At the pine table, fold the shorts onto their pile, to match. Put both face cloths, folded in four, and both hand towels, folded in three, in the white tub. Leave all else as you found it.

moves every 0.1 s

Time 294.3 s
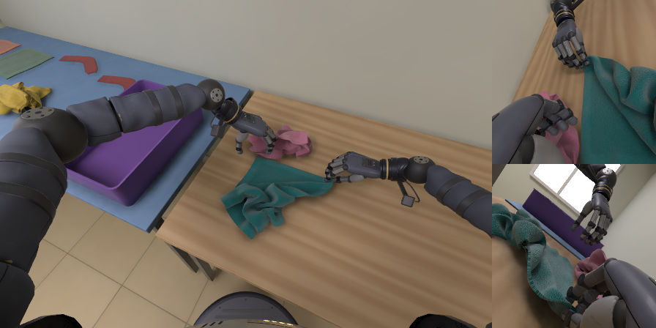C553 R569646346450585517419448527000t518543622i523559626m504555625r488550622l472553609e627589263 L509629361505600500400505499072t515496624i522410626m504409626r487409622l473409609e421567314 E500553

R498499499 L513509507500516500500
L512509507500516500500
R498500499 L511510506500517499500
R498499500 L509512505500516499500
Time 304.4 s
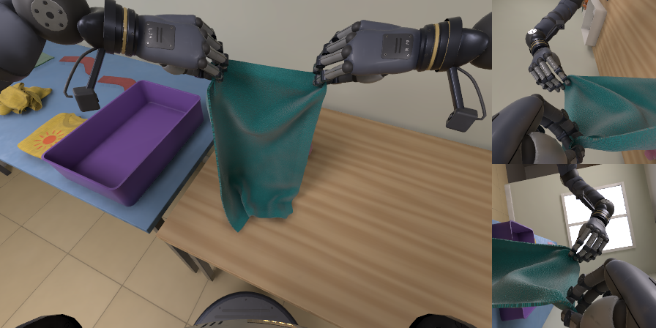C553 R537556343458567561409465476000t518543622i523559626m504554625r488550622l472552609e631564272 L484556346535572560406523527002t516456622i521438626m503440626r487447622l472445609e381552289 E500553

R490467505505497499500 L490467499505497499500i499520493
R490466505505497500500 L490466499505498500500m501510496e496485494
R490466504505497500500e490488519 L490466499505498500500
R491466504505498500500m501493496 L490466499505497500500m501511496r500501500l500501500
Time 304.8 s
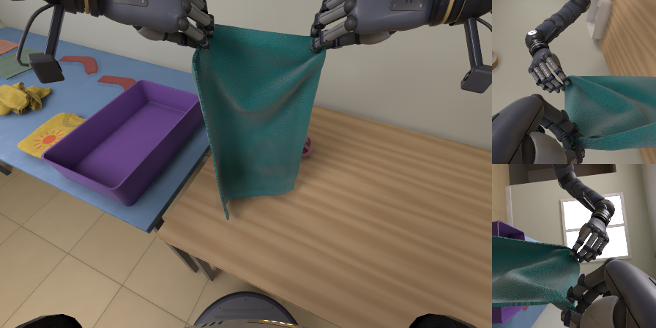C553 R533541346456563564410468469000t518543622i523559626m504554625r488550622l472552609e626561281 L480541346533567566406521525002t515456622i520439626m504440626r487447622l472445609e379546287 E500553

R491466504505498500500 L491466499505497500500
R491466505505497500500 L491466500505497500500i500520492
R491465506506497500500 L492465501505497499500t503476488
R492467506505498500500i497480492 L493466502505497499500
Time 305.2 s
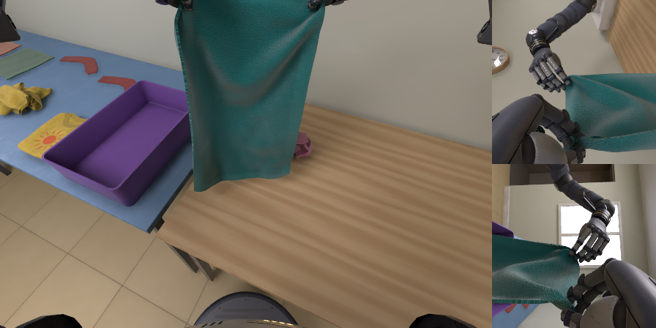C553 R529526348453558567412471463000t519543622i523559626m505554625r488550622l472552609e621555290 L476526346530562572405520522002t517457622i523439626m504441626r487448622l472446609e380541286 E500553

R494473504504498500500 L494473501504498500500
R496481502503499500500 L496482501503499500500
R498490501 L499491500
L500497500
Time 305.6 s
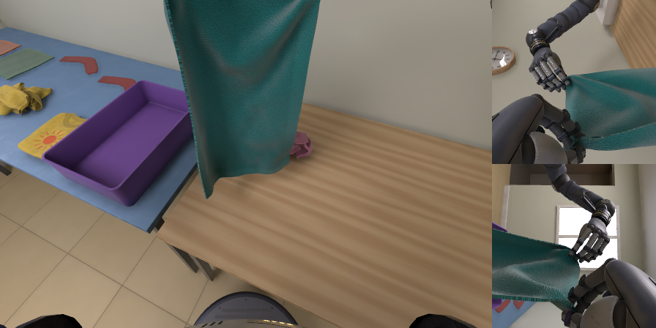C553 R527519349453556568412472461000t518543622i521559626m504554625r488550622l472552609e617551294 L474519347529560575404520521002t517457622i523440626m504441626r487448622l472446609e381538287 E500553

hold
hold
hold
B500500497
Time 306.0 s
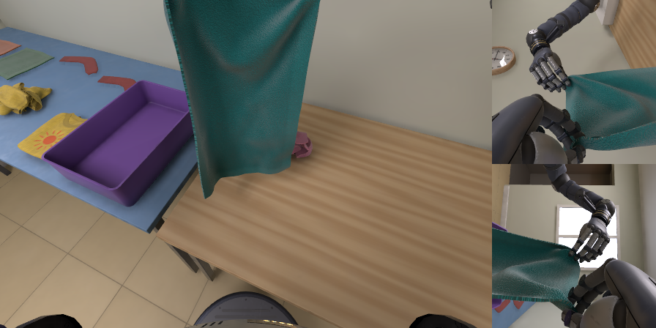C553 R527519349453556568412472462000t518543622i521559626m504554625r488550622l472552609e617551294 L474519347529560575404520521002t517457622i523440626m504441626r487448622l472446609e381538287 E500553

B500500488
B500500475
L502500500 B500500461
B500500451
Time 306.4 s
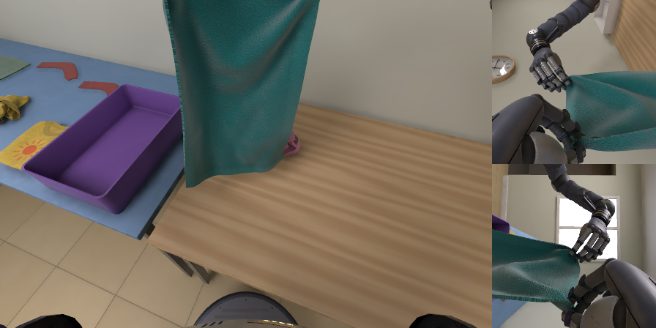C553 R527519349453556568412472462000t518543622i521559626m504554625r488550622l472552609e617551294 L474520347529560575404520521002t517456622i523439626m504441626r487448622l472446609e381538287 E500553

R503500499 L503500500 B500500442
B500500434
L501499499 B500500428
R501499499 L501499499r500501500 B500500425
